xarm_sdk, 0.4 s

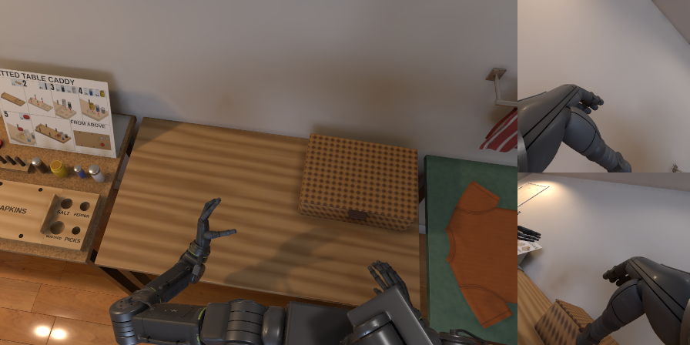R 284 -111 219, 66 52 -53, 42 33 85, 81, tips 13 -11 103, 18 86 105, 3 89 105, -10 90 102, -23 87 87. L 395 331 248, 47 -82 33, -67 -58 -47, 81, tips 13 10 103, 18 -89 104, 3 -90 105, -11 -90 102, -23 -87 86. Base. Camera -38 175 1420, 45 6 -89, 15 -99 1
right.set_servo_cartesian([284.3, -111.2, 218.5, 122.3, 0.1, 128.4])
right.set_gripper_position(850)
right.move_thumb(12.7, -10.8, 103.1)
right.move_index(17.6, 85.6, 105.3)
right.move_middle(3.5, 89.3, 104.7)
right.move_ring(-10.3, 90.0, 101.8)
right.move_little(-23.3, 86.5, 86.5)
left.set_servo_cartesian([395.1, 331.1, 248.1, -54.8, -54.9, 179.9])
left.set_gripper_position(850)
left.move_thumb(12.6, 10.5, 103.1)
left.move_index(17.7, -89.0, 104.3)
left.move_middle(3.1, -89.5, 105.1)
left.move_ring(-10.7, -90.0, 101.7)
left.move_little(-23.1, -86.6, 86.5)
base.move(0.0, 0.0, 0.0)

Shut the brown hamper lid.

finish()
